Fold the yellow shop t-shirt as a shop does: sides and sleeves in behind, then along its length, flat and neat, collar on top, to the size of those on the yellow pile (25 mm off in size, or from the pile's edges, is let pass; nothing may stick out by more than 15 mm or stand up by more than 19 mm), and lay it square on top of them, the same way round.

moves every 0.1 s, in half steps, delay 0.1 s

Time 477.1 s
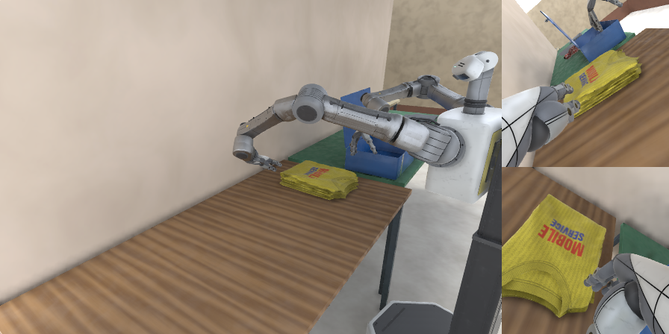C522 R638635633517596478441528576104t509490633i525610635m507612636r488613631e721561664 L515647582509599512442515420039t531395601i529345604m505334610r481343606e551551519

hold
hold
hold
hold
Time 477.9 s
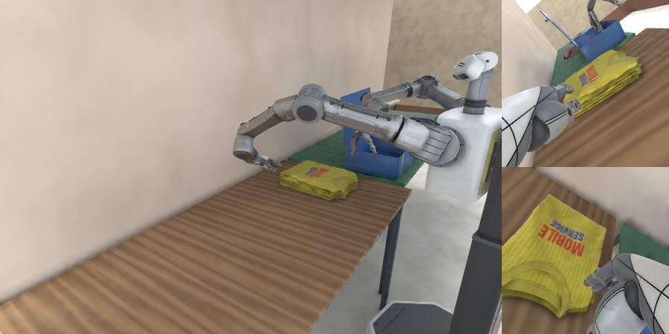C522 R638635633517596478441528576104t509490633i525610635m507612636r488613631e721561664 L515647582509599512442515420039t531395601i529345604m505334610r481343606e551551519

done
